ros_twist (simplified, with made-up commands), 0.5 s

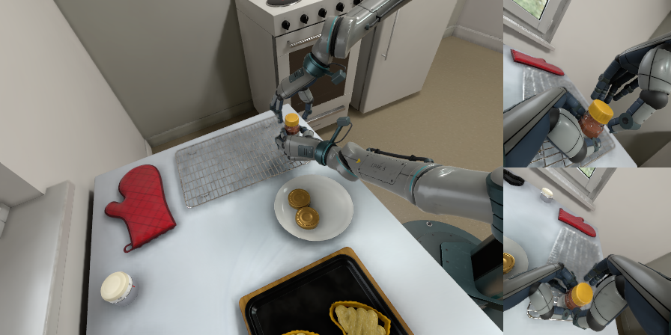R 670 76 906, 0 -1 -100, 94 35 0, 52, tips 15 14 122, 21 81 123, 4 81 123, -13 82 119, -28 83 106. L 679 74 853, 48 -83 -28, -87 -48 -6, 33, tips 14 -19 122, 15 -66 122, 3 -67 123, -14 -67 119, -28 -62 108. Camera 502 616 1352, 35 -56 -75, -92 -37 -15

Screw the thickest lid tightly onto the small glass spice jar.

right_twist: {linear: {x: -0.005, y: -0.003, z: 0.002}, angular: {x: -0.01, y: 0.00, z: 1.58}}
right_gripper: {position: 0.053}
right_thumb: {thumb_x: 0.000, thumb_y: 0.000, thumb_z: 0.000}
right_index: {index_x: 0.000, index_y: 0.000, index_z: 0.000}
right_middle: {middle_x: 0.000, middle_y: 0.000, middle_z: 0.000}
right_ring: {ring_x: 0.000, ring_y: 0.000, ring_z: 0.000}
right_little: {little_x: 0.000, little_y: 0.000, little_z: 0.000}
left_twist: {linear: {x: 0.000, y: 0.000, z: 0.000}, angular: {x: 0.00, y: 0.00, z: 0.00}}
left_gripper: {position: 0.018}
left_thumb: {thumb_x: 0.000, thumb_y: 0.000, thumb_z: 0.000}
left_index: {index_x: 0.000, index_y: 0.000, index_z: 0.000}
left_middle: {middle_x: 0.000, middle_y: 0.000, middle_z: 0.000}
left_ring: {ring_x: 0.000, ring_y: 0.000, ring_z: 0.000}
left_little: {little_x: 0.000, little_y: 0.000, little_z: 0.000}
